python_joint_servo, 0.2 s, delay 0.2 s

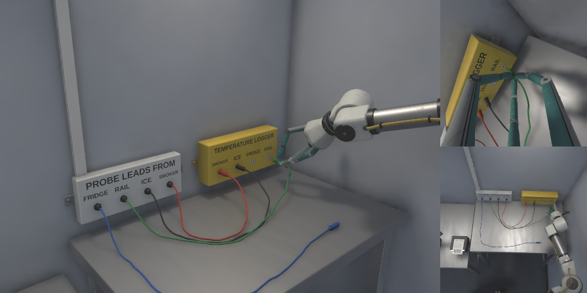R joints 106 71 -121 79 75 -28 -150, 759 -649 981, 74 -10 -67, -66 10 -75, 9, tips 0 -12 199, 7 7 202, -8 6 202. Torso joints 345. Base. Camera 170 302 1395, 63 -71 -32, -75 -66 0
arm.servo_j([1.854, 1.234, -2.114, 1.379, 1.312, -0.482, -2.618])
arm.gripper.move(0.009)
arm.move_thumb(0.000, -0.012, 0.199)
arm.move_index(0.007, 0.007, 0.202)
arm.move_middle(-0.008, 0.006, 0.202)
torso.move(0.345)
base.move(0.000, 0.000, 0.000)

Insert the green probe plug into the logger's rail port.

arm.servo_j([1.855, 1.221, -2.110, 1.364, 1.325, -0.487, -2.626])
arm.gripper.move(0.000)
arm.move_thumb(0.000, -0.013, 0.200)
arm.move_index(-0.001, 0.006, 0.200)
arm.move_middle(-0.001, 0.006, 0.200)
